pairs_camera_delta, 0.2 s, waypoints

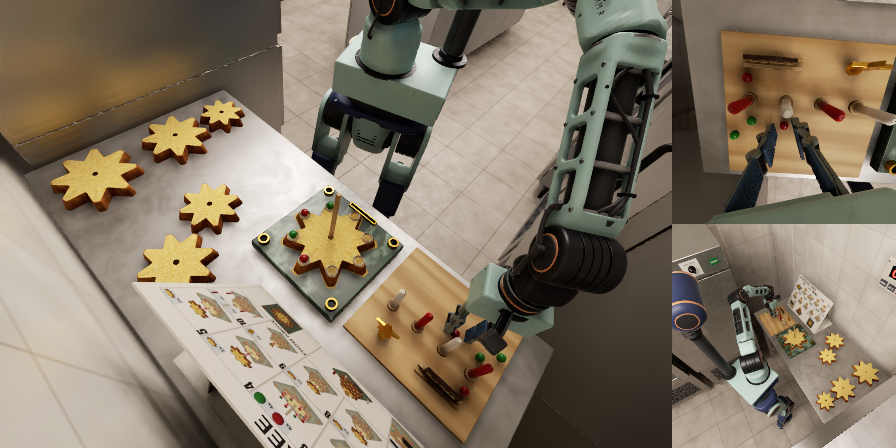R 232 194 581, -11 55 83, -91 -39 14, 28. Base. Camera 608, 11 -55 -82

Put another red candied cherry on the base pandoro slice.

position x=-1 y=+5 z=+8 rotation rx=-0.1 ry=+0.0 rz=+0.0 | base forward=+0 left=+0 turn_left=+0.0
